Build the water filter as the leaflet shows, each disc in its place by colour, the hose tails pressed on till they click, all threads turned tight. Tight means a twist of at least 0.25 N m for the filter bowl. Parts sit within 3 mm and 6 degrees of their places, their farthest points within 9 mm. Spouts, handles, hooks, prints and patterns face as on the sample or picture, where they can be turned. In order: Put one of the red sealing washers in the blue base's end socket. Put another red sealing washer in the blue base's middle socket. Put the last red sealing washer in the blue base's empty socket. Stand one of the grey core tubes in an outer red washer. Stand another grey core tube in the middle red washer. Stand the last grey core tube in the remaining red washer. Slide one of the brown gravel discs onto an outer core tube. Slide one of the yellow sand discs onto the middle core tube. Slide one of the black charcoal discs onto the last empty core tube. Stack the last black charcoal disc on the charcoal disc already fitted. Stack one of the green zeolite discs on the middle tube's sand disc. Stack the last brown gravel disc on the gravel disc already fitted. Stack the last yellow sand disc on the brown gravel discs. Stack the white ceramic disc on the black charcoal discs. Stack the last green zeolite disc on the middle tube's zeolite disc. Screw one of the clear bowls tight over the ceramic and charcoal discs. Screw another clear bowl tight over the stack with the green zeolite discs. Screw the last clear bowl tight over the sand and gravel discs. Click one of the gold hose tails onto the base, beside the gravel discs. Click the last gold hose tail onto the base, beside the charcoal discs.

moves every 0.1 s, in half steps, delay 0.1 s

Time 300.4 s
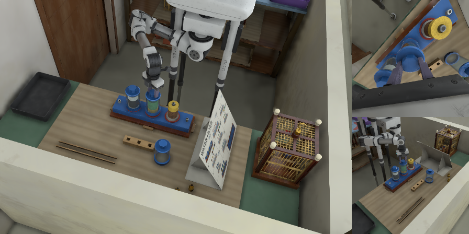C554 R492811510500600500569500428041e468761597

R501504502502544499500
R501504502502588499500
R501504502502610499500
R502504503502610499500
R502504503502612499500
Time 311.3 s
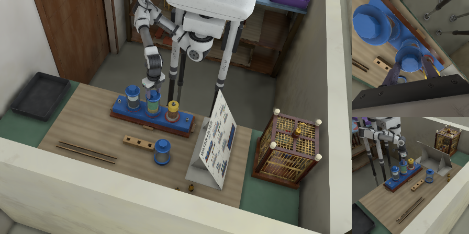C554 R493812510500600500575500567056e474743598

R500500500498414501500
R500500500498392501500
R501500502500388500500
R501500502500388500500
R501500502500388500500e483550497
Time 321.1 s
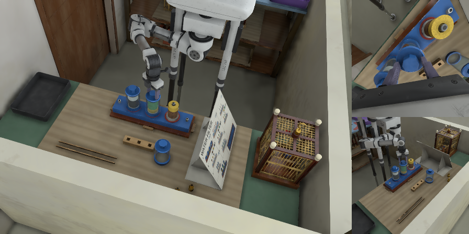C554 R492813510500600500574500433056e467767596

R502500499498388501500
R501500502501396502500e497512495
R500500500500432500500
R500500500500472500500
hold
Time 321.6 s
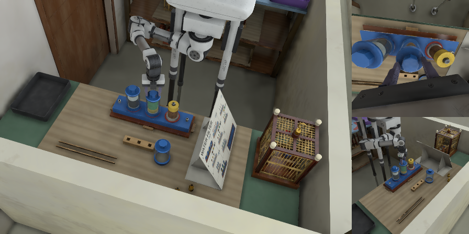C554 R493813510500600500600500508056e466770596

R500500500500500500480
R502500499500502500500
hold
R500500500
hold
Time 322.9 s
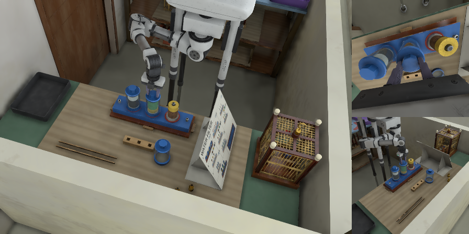C554 R493813510500600500592500461041e467766597

R498500501500604500500
R501502502499604498500
R501502502499606498500
R501502502499606498500e516456509
R501502502499604498500
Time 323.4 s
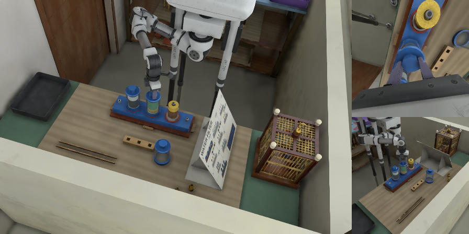C554 R492813510499600500522500403041e470756598

R501502502499604498500
R501502502499606498500e508484504
R501502502499606498500e502500503
R502502503499602498500
R501502502500588500500e501498502
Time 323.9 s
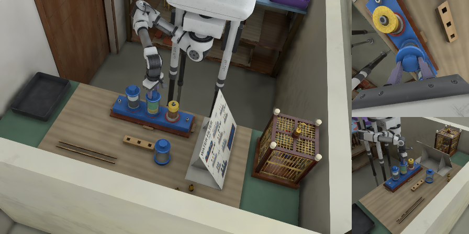C554 R492813510500600500427500431041e473748599

R501502502500570500500e494514499
R501502502500550500500
R501502502500534500500
R501500502500520500500
hold
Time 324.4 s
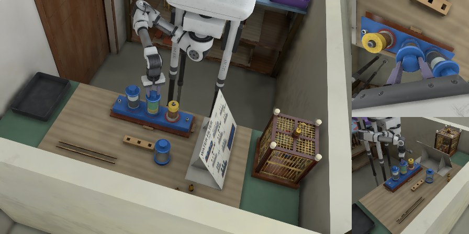C554 R493813510499600500404499473041e473748599

hold
R501500502502506499515
hold
hold
hold
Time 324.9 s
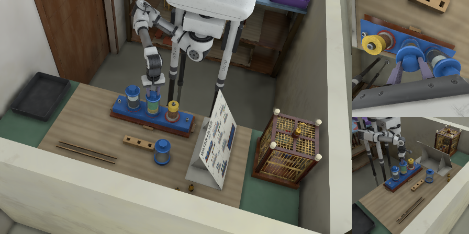C554 R493813510500600500403500475046e473748599

hold
hold
R503484493500494500500
R505470482500488500508
R509474457500478500500
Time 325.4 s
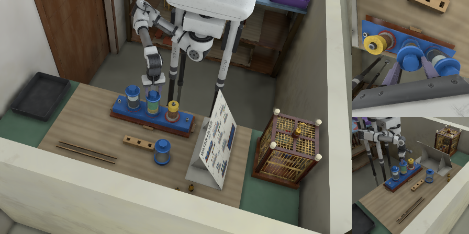C554 R493811509500600500403500474056e473747599

R515488431500468500500
R518502414500462500500
R519508409500460500500
R521510407497460500500
R522510409497460500500
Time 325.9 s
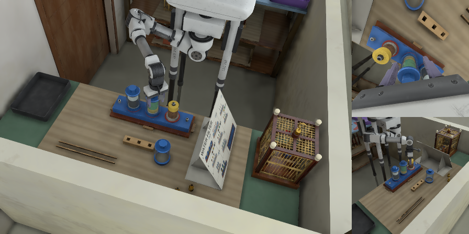C554 R498810488500600500418500443064e466748573

R520512410498462501500
R519512409500462500500
R519512409500460500500
R521510407498460501500
R521510407498462501500
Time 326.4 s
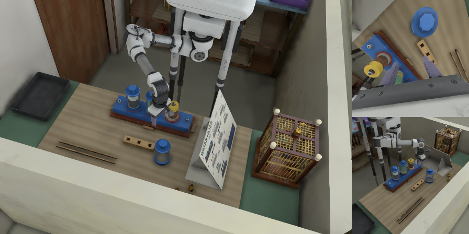C554 R504813464500600501443500418064e466752547

R520512410497462500500
R517518420499464498500
R514522432498468501500
R510526454498478501500
R506528477498486501500
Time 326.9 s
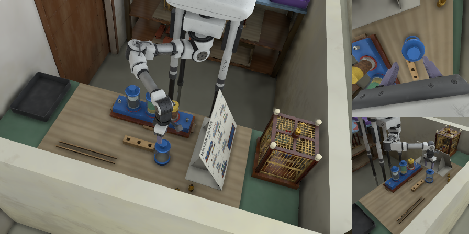C554 R508818445500600500469500405064e471758528

R500518493
hold
R500500500
hold
hold
R502508499
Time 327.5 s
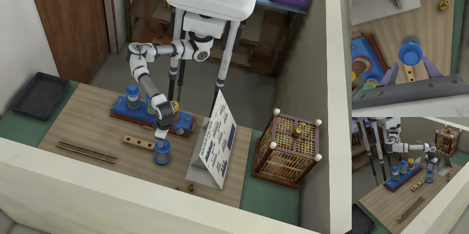C554 R508820444499600500472500404064e471759527

R500520497
R500532497
R499534498
R500530500
R501524502
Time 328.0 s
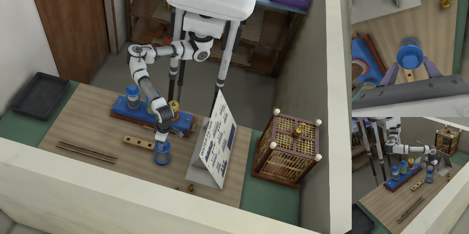C554 R508827443499600500472500404064e470762527

hold
R500504500
hold
R500500500500500500472
hold
hold
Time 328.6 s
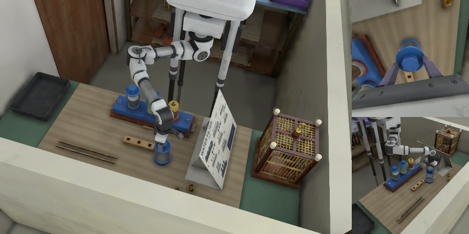C554 R508829443499600500472500404057e470763526

hold
hold
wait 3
R500482500500498500500
R500458500500496500500
R501430504500492500500
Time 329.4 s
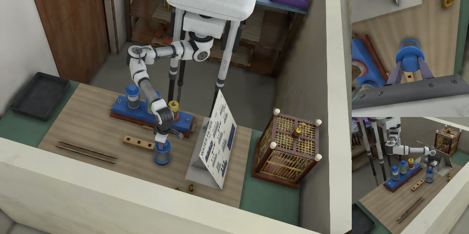C554 R508827443499600500473500404041e470761527

R502412513500486500500
R505404528500482500500
R508406543500478500500
R513414557500474500500
R515420567500472500500
